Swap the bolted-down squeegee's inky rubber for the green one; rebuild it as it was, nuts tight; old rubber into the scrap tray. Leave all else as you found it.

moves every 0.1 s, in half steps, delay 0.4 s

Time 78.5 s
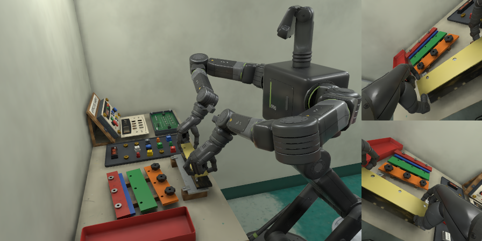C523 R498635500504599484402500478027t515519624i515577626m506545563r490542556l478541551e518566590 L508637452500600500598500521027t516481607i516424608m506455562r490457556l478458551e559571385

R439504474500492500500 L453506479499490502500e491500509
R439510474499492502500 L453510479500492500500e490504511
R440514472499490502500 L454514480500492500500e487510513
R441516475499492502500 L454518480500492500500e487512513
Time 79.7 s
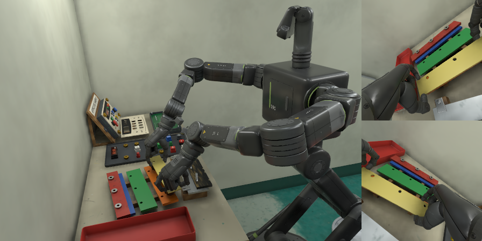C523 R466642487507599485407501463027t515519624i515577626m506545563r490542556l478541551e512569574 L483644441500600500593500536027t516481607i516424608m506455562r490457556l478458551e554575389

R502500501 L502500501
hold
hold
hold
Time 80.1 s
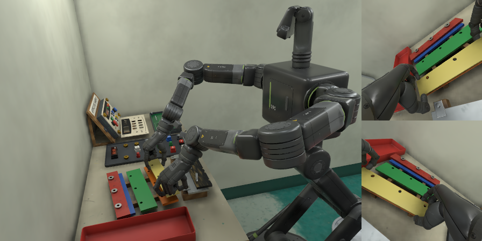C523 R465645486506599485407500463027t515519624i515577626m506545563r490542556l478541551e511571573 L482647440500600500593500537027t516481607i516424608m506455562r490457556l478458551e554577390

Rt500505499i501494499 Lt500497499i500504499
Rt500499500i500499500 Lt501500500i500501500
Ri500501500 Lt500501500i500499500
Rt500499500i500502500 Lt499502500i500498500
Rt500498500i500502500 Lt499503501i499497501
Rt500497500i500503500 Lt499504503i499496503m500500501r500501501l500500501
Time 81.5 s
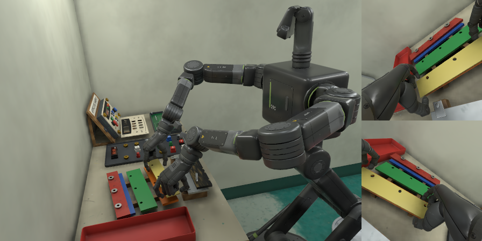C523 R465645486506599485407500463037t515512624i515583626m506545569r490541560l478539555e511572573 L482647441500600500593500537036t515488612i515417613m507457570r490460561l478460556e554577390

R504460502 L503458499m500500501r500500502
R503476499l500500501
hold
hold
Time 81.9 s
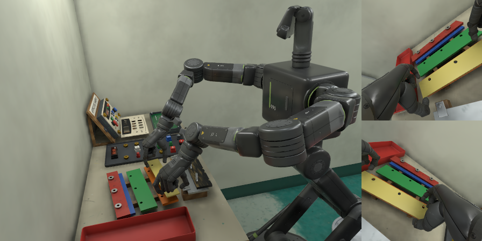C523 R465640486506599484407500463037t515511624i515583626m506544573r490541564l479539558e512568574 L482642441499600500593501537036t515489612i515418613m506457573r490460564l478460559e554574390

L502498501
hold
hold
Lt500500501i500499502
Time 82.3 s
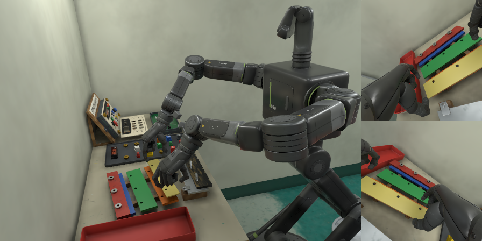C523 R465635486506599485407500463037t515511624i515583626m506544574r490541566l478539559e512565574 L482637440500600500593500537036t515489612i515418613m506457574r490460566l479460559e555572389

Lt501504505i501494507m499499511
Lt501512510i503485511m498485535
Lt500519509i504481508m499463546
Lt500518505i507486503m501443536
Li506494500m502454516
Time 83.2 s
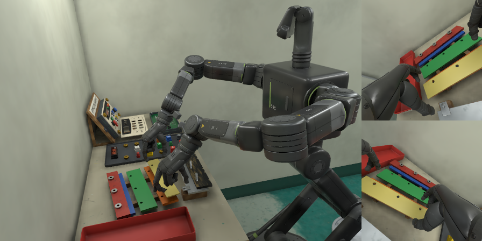C523 R465635486506599485407500463037t515511624i515583626m506544574r490541566l478539559e512565574 L482637441500600500593500537091t515510623i521395624m506411626r490460566l479460559e555572389

hold
R492492503502500501500t500497500i500503500 L506490505t500491501i500505501m500505500
R465480507505500503500 L514474521500502500500t500487502i500510501m500510500
R435474514511500505500t500497500 L524462541500506500500t500486501i500510500m500512500
R409480522516500508500 L535470564500508500500i501506499m500512500e486476520
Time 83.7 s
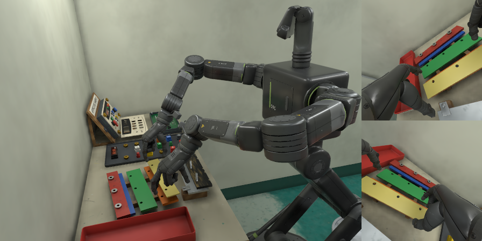C523 R465635486506599485407500463037t515511624i515583626m506544574r490541566l478539559e512565574 L482637441500600500593500537096t515512623i523395625m506394625r490460566l479460559e555572389

R399492523519500507500 L543484580500510500500i501507499m500511500
R407498521517500506500 L548494587500510500500t499497499i500503500m500505500
R430498514513500506500 L551496590500510500500i500504500m500504500
R464498509 L551498590500510500500t500498500i500501500m500501500
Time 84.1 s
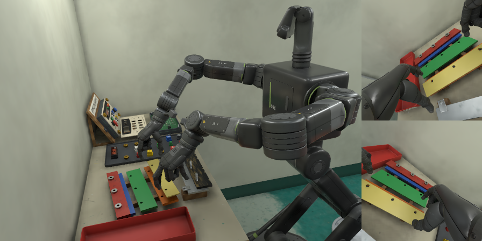C523 R459632487505599488407500463041t515509624i514585626m506544574r490541566l478539559e512565572 L484633444500600500593500536081t515500626i523406626m506403625r490460566l479460559e554570390

R492496503503500504500 L551500590500510500500t500495500i500502500m500503500r500500499l500500499e467498553
R502496501 L549504585501510498500t500499500i500502500m500501500r500499500l500501500e470498552
L543512575501510498500t500499500i500501500m500502500r500499500
L533524559t500501500m500499500r500500501l500500501
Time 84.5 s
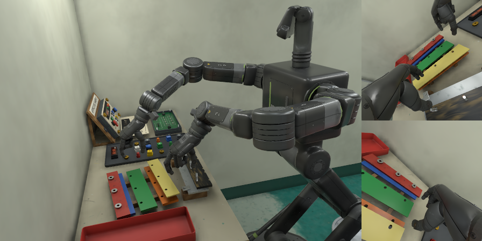C523 R440632491501600499407501463042t515508624i514586626m506544574r490541566l478539559e510567563 L493631460499600500596501529067t515495625i524411626m506413625r490460566l479460559e549568396

L524536541500504500500t500498500i500501500m500501500
L513544518500502500500t500493500i500503500m500503500r500500498l500499498
L506546505t501489499i500505500m500505499r500500497l501500497
L503546499t500502500i500499500m500498500r500500501l501500500
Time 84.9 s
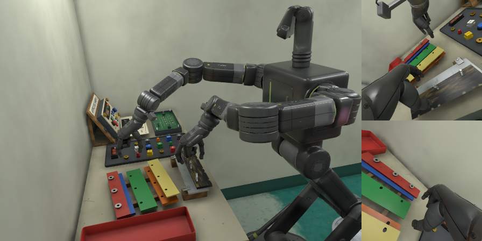C523 R439632492500600500407500463042t515508624i514586626m506544574r490541566l478539559e509567562 L501633477500600500597500523063t515492625i524414626m506415625r490459566l479461559e543568406

L503540499t500506500r500500502
L503524499i500497500l500500502e498510504
Re500494496
hold
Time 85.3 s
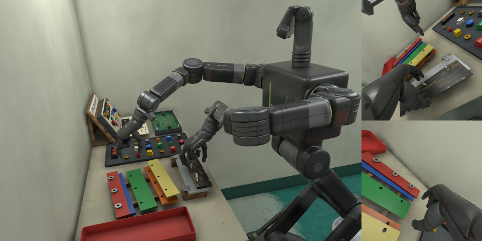C523 R439632492500600500407500463042t515508624i514586626m506544574r490541566l478539559e509567562 L504641482500600500598500521054t515486625i524417626m506418625r490459564l479460558e541574411

hold
Lt500499500i500501500m501501501
Lt500495500i500504500m501505501
Lm500505500
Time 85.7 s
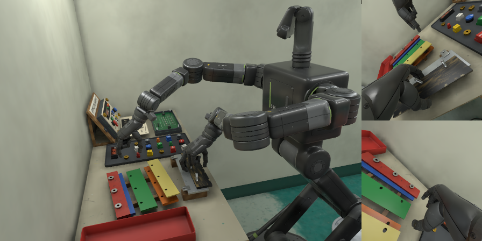C523 R439632492500600500407500463042t515508624i514586626m506544574r490541566l478539559e509567562 L504646482499600500598501521062t515492625i524414626m506415625r490460566l479461559e540576412

Lt500496500i500504500m500505500
Lt500501500i500500499m500505500
Lt500491499i500504499m500504499r500500499l500500499
Lt501477496i499511499m500510498r500500497l500500497
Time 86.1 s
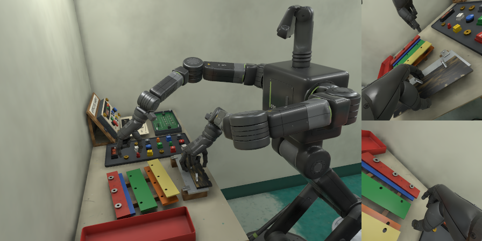C523 R439632492500600500407500463042t515508624i514586626m506544574r490541566l478539559e510566562 L504646482499600500598501521058t515489625i524417626m506416625r490460566l479461560e540576412

Lt503464491i499517498m500516496
Li499517498m500517496r500500497l501499497
L503500499t503464490i498520497m499520495r500500497l501499498
Lr500500497l501499498
Lr500500497l500500498
L504498497r500500497l500500498
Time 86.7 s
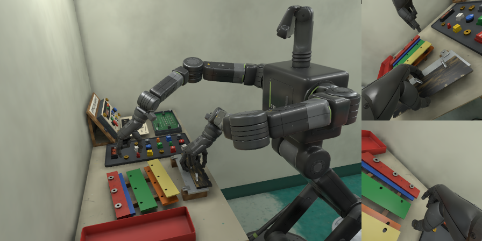C523 R439632492500600500407500463042t515508624i514586626m506544574r490541566l478539559e509566562 L504646482499600500598501521052t515486624i524418625m506418625r490460564l478461557e540576412

L504486497
L503468499i499520497r500499497l500499498
L502448501
L503438499
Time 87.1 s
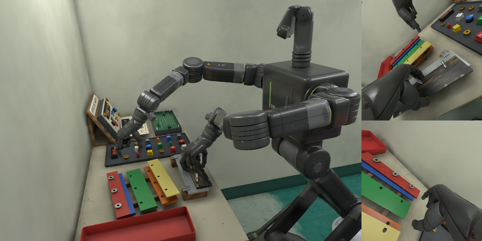C523 R439632492500600500407500463042t515508624i514586626m506544574r490541566l478539559e510566562 L504646482499600500598501521052t515485624i523419625m506419625r490460560l479460554e540576412

L503438499r499499499l500499499
L501442498
L495460484500492500500e505476494
L484476465500480500500e507486486
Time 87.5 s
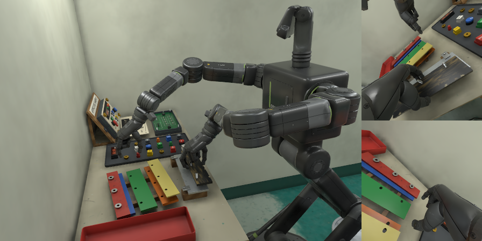C523 R439632492500600500407500463042t515508624i514586626m506544574r490541566l478539559e510566562 L504641482500600500598500521051t515486624i524419625m506419625r490459557l478459552e541574411

L473490446500468500500e508494484
L467492437500462500500e509498482
L464494429500458500500e510500480
L464500429500458500500e507504486
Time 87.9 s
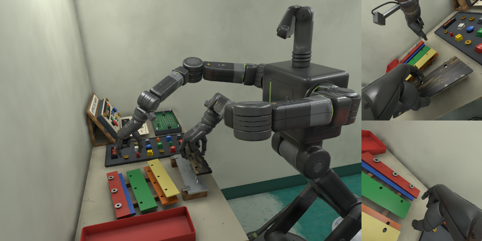C523 R439632492500600500407500463042t515508624i514586626m506544574r490541566l478539559e510566562 L504631481500600500597500522051t515486624i524419625m506419625r490458556l478458551e542568410

L464502429500456500500e505502489
L464502429497456501500e504504491
L465502431499458502500
L465502431500458500500
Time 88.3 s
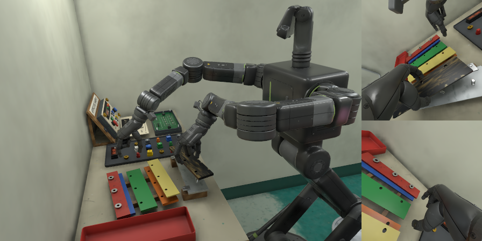C523 R439632492500600500407500463042t515508624i514586626m506544574r490541566l478539559e510566562 L498630470500600500589500545051t515486624i524419625m506419625r490458556l478458551e543567406

L466506429500458500500
L464504429500458500500
L463504430499458502500
L463504430499458502500
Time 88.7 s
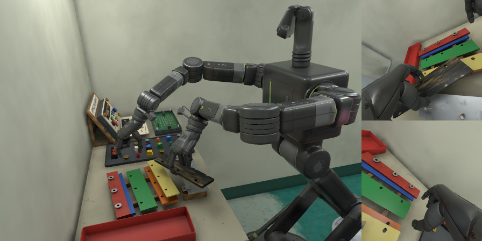C523 R439631492500600500407500463042t515508624i514586626m506544574r490541566l478539559e510565562 L490631456500600500573500568051t515486624i524419625m506419625r490458556l478458551e545568404

L465504431498458499500
L465504431498458499500e494506513
L465502431500458500500e488506519
L463504430499458502500e490510520
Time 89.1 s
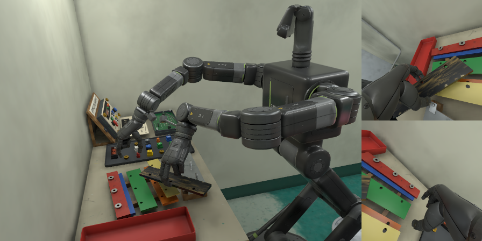C523 R439632492500600500407500463042t515508624i514586626m506544574r490541566l478539559e510566562 L483632442500600500551500586051t515486624i524419625m506419625r490458556l478458551e545571403

L463502430499458502500e487514527
L465504431499458502500e482516536
L465504431499458502500e480516546
L466504434500460500500
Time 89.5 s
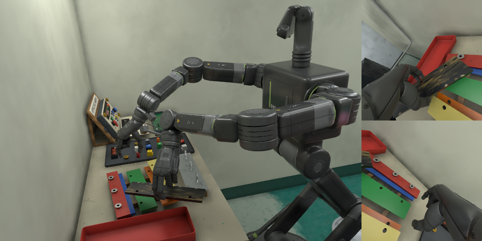C523 R439632492500600500407500463042t515508624i514586626m506544574r490541566l478539559e510566562 L475634427501600500521500598051t515486624i524419625m506419625r490458556l478458551e543573406

L472502444498466499500
L480500459499476502500
L490498475499486502500
L499496488499494502500
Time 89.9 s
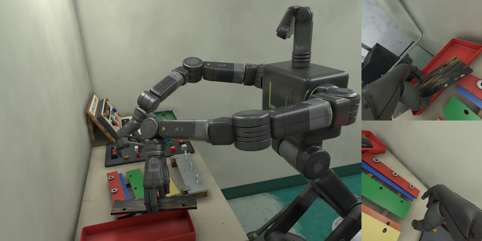C523 R439632492500600500407500463042t515508624i514586626m506544574r490541566l478539559e510566562 L469635415500600500496500600051t515486624i524419625m506419625r490458556l478458551e541575411

L504496497
hold
hold
B502500500
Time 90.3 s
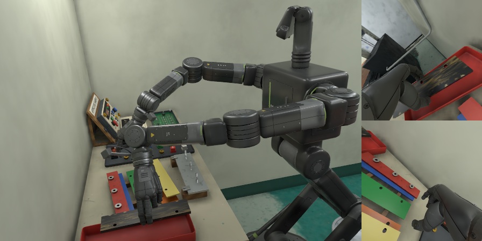C523 R439632492500600500407500463042t515508624i514586626m506544574r490541566l478539559e510566562 L464636407500600500478500598051t515486624i524419625m506419625r490458556l478458551e537579421

B510500500
B519500500
B522500500
B515500500
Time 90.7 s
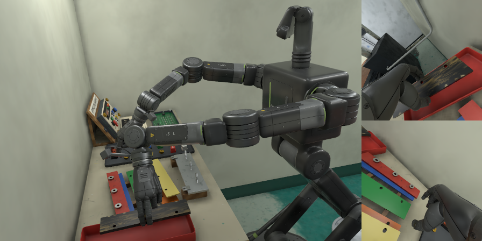C523 R439632492500600500407500463042t515508624i514586626m506544574r490541566l478539559e510566562 L464636406500600500478500597051t515486624i524419625m506419625r490458556l478458551e537579422

hold
hold
hold
hold
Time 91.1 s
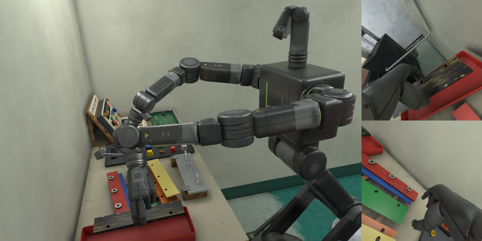C523 R433632490500600500407500463042t515508624i514586626m506544574r490541566l478539559e504566560 L458636405500600500478500598051t515486624i524419625m506419625r490458556l478458551e531579421

R496504500
hold
hold
hold
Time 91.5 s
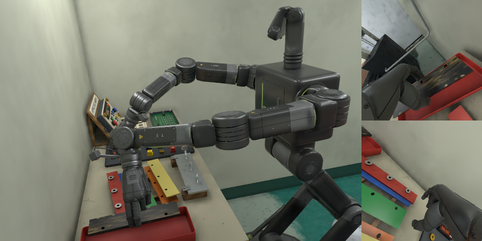C523 R432631490499600500407499462042t515508624i514586626m506544574r490541566l478539559e502565561 L457635405500600500478500598051t515486624i524419625m506419625r490458556l478458551e530578419

hold
hold
L504500500
L503520499
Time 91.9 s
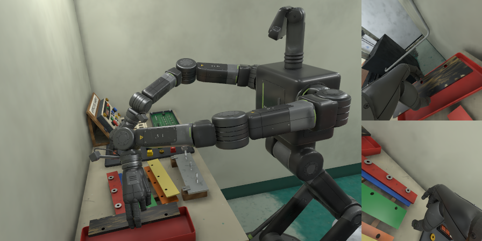C523 R431632490500600500407500463042t515508624i514586626m506544574r490541566l478539559e502566560 L456636404500600500478500597051t515486624i524419625m506419625r490458556l478458551e530579420

L504540500
L504554500
L504556500m500518496r500499499
L504554500
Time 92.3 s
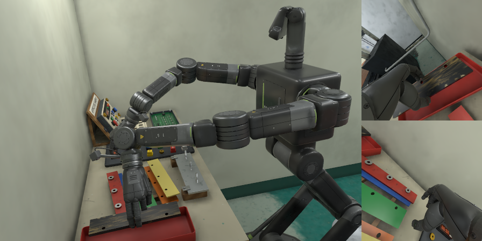C523 R432632490500600500407500463042t515508624i514586626m506544574r490541566l478539559e502566561 L457636404500600500478500597051t515486624i524419625m506419625r490458556l478458551e530579420

L504544500
L504532500
L504524500
L504512500
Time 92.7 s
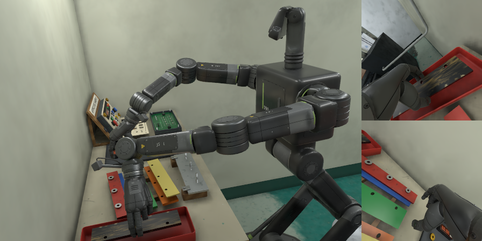C523 R432632490500600500407500463042t515508624i514586626m506544574r490541566l478539559e502566561 L457646404500600500478500597051t515486624i524419625m506419625r490458556l478458551e530584422

hold
hold
hold
hold
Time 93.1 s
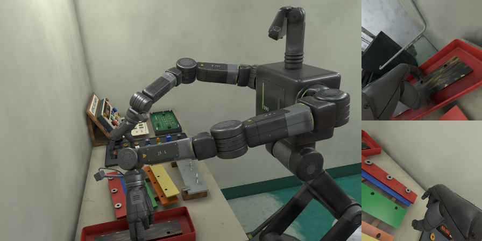C523 R432632490500600500407500463042t515508624i514586626m506544574r490541566l478539559e502566561 L457653404500600500478500598052t515486624i524419625m506419625r490457556l478458551e529589426

hold
L505498498
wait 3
Lt501481497i499510499m500510498
L504498500500502500500t500501500i500501500m500501500
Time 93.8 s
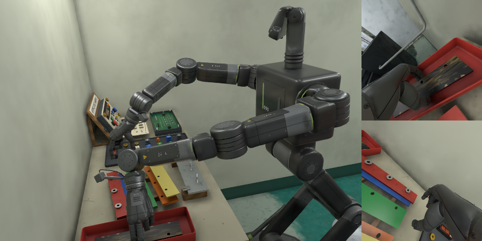C523 R432632490500600500407500463042t515508624i514586626m506544574r490541566l478539559e502566561 L457654404500600500478500598051t515486624i524419625m506419625r490457556l478458551e529590427

Li500499500m500499500
Lt500501500i500498500m500498500
L504498500500502500500i500497500m500497500
L504492500500504500500t500501500i500497500m500497500
L505470498t500507500i500494500m500493500r500500503l501502502
L505446498t500506500i500497500m500493500r500501504l500501503
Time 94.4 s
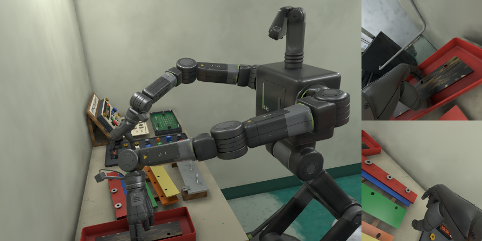C523 R432632490500600500407500463042t515508624i514586626m506544574r490541566l478539559e502566561 L457654404500600500479501598056t515489624i524418625m506418625r490457556l478458551e529590426

L505426498t500503500i499500500m500497500r500502507l501502506
L504422500t500499500i500502500l500501504
L504430502502496501500m500503500r500500504
L504448502502494501500m500503500r500500502l500500502
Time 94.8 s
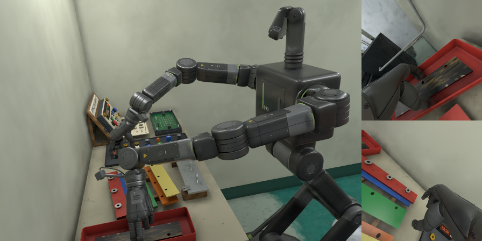C523 R432632490500600500407500463042t515508624i514586626m506544574r490541566l478539559e502566561 L457651404500600499480501598064t515492625i524413625m506413625r490458557l478459552e530589423

L504470500r500500502
Le496490509
Lm500501500r500500501l501500501
hold
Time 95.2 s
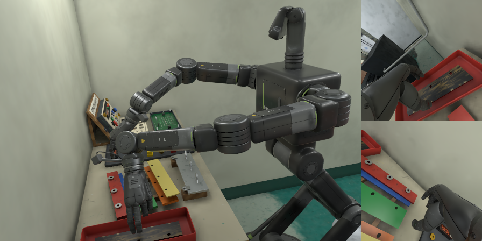C523 R432632490500600500407500463042t515508624i514586626m506544574r490541566l478539559e502566561 L457638404500600500479500598065t515493624i524414625m506412625r490459564l478460557e530581418

Lr500501501
Li499499500m500501500
Lt500504500i498494501m499511498
Lt500511500i495487500m498533479
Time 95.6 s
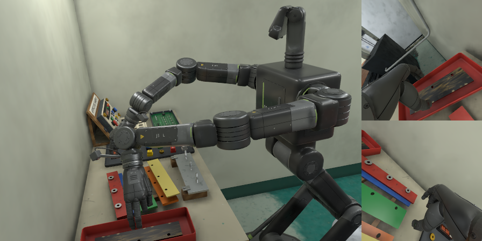C523 R432632490500600500407500463042t515508624i514586626m506544574r490541566l478539559e502566560 L457635404500600500478500597064t515493624i524414625m506414625r490459565l479460559e530578419

Lt500517499i493485499m499539461
Lt501515499i494487498m501527459l500501501
Lt500509498
Lm501503490
Lm501500494
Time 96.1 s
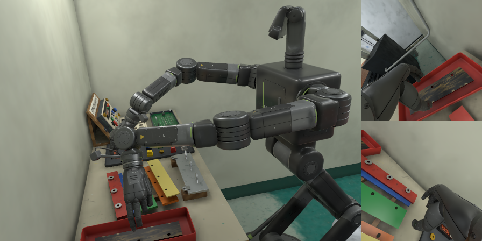C523 R432632490500600500407500463042t515508624i514586626m506544574r490541566l478539559e502566560 L457636404500600500478500597063t515500625i520404626m504440612r490460566l479460559e530579419

hold
Lm500499497
hold
hold
